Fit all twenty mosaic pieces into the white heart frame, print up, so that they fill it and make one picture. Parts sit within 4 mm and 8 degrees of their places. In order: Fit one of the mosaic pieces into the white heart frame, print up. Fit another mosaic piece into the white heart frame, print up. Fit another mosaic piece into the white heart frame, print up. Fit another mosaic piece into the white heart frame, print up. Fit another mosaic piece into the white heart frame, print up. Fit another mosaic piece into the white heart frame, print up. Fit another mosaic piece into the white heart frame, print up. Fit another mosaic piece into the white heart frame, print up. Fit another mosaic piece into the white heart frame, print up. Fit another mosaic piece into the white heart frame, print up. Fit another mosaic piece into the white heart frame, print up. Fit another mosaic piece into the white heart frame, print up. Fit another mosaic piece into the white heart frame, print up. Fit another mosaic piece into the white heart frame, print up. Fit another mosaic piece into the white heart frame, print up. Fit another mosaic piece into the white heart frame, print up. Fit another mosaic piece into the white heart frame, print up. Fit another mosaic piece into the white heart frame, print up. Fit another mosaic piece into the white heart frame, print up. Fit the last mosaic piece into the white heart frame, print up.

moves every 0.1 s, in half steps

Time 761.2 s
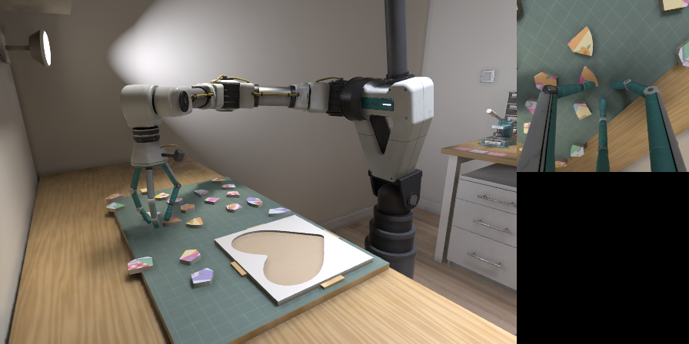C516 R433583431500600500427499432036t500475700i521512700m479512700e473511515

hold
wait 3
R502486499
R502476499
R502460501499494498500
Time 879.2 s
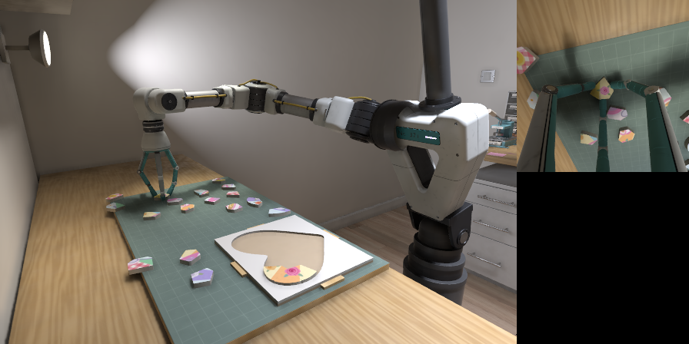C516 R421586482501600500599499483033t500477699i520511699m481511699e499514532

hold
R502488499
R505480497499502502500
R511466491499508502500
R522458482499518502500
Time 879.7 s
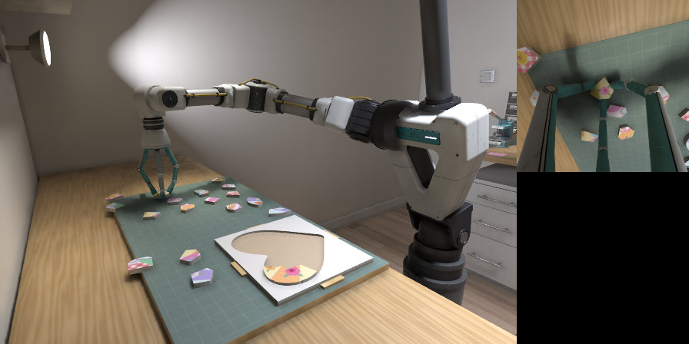C516 R421584482500600499598500482033t500477699i520511699m481511699e499514533

R544456459500536500500e508480502
R567458439498556501500
R587470422498572501500
R596480412496582501500
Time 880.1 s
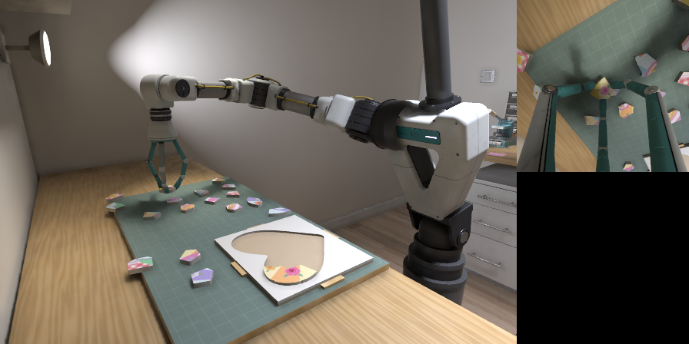C516 R428577475499600499591501459033t500477699i520511699m481511699e501510534

R600490407496588499500e502488501
R600494405494590498500e500484494
R602496406494590498500e498480487
R602496408494588500500e495480482
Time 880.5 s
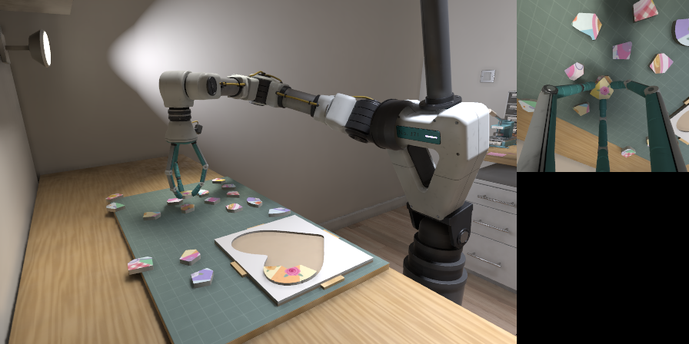C516 R447575456497600497553499415033t500477699i520511699m481511699e502507534

R602498406494588498500e493476475
R602500406492590498500e491472468
R602498406492590498500
R603496408492590498500
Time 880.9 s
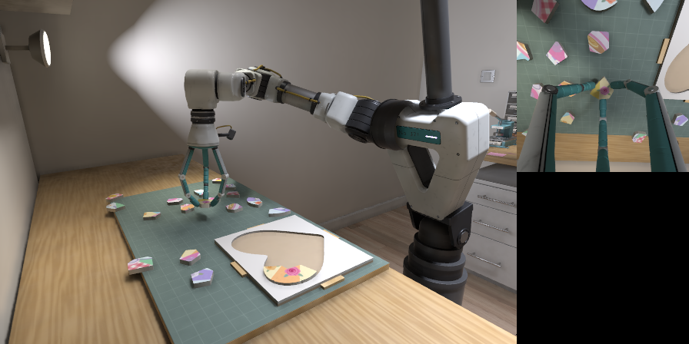C516 R464576439495600496502496400033t500477699i520511699m481511699e501502529

R602496406490588497500
R600498407491588495500e487464440
R602498406491588495500e489458432
R602498406491590495500e492452422
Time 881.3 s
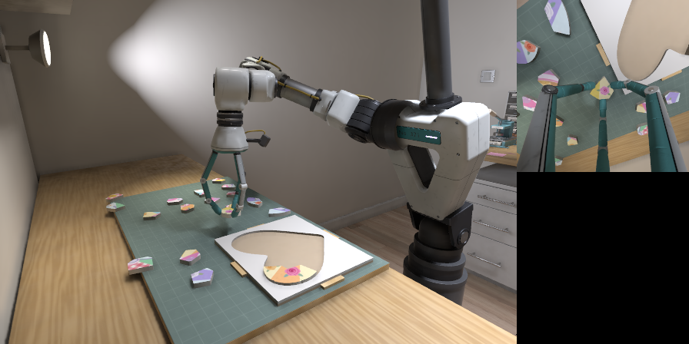C516 R480575425494600494457492410033t500477699i520511699m481511699e498495517

R602498406491590495500e496450417
R602498408489590495500
R602498408489588496500
R600502407489588495500
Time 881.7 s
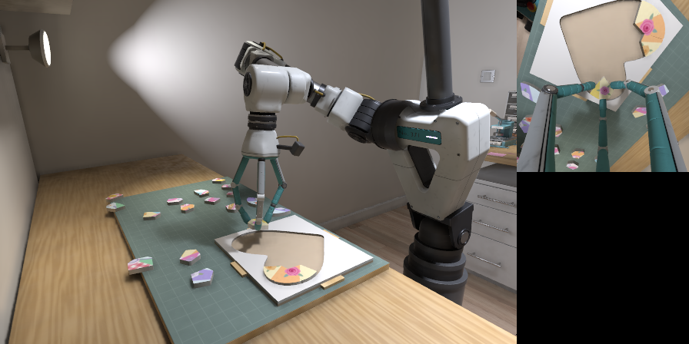C516 R497575408492599493417490445033t500477699i520511699m481511699e498485501

R600504407489588495500e514456393
R600508407487588494500i490495497m511494497e523454390
R593512416489580495500e528458396
R581516427489570495500
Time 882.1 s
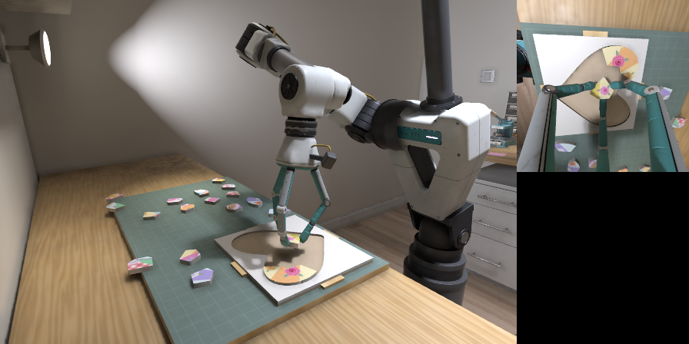C516 R516577390490599491400490501033t500477699i520512699m481511699e502476481

R558514449491550495500
R537510469495530496500
R517504486497514497500
hold
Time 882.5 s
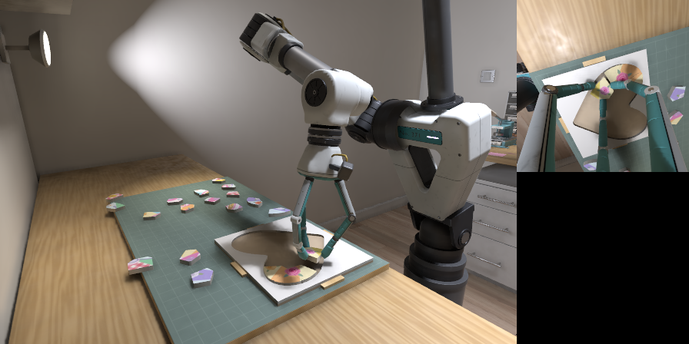C516 R523579382490599490403493525033t500477699i520512699m481512699e504474471

hold
hold
hold
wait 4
R502500501
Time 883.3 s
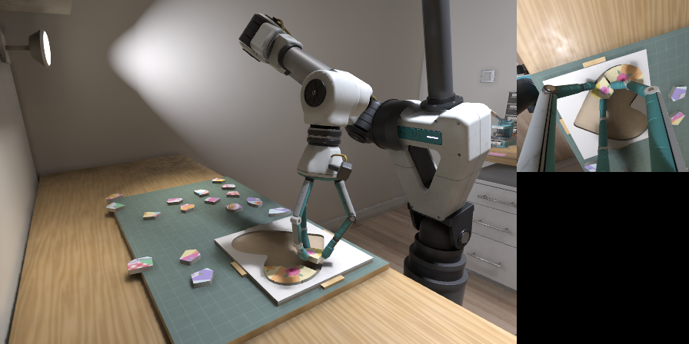C516 R523579382491599489403494525033t500477699i520512699m481512699e504474472

R502502501498500499500
R502504501
R502506501
R502506499
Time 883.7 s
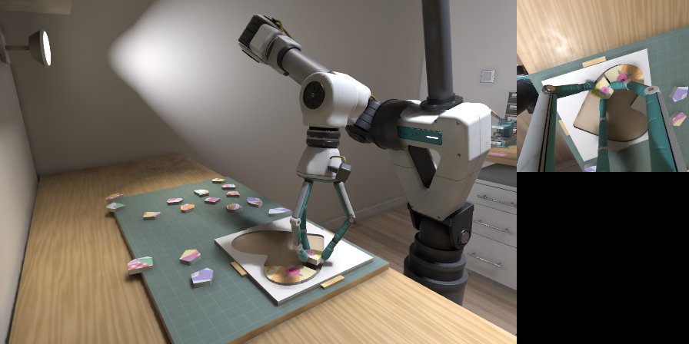C516 R523581382491599488403494525033t500477699i520512699m481512699e504475472

R502508499
R502510499
R502512499
R503508497
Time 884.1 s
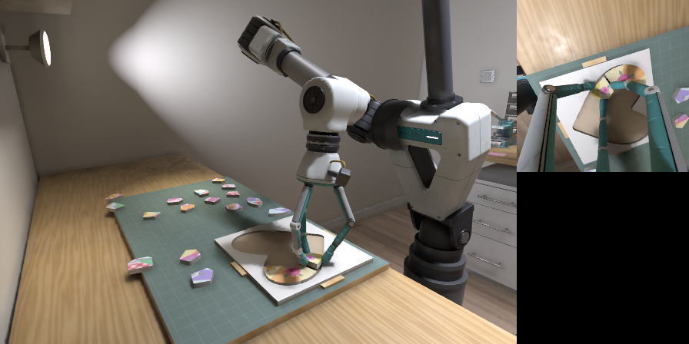C516 R523583382491599488403494525033t500477699i520512699m481512699e503476471

R504504495
R504500495
hold
Rt500503499i495497498m505497498
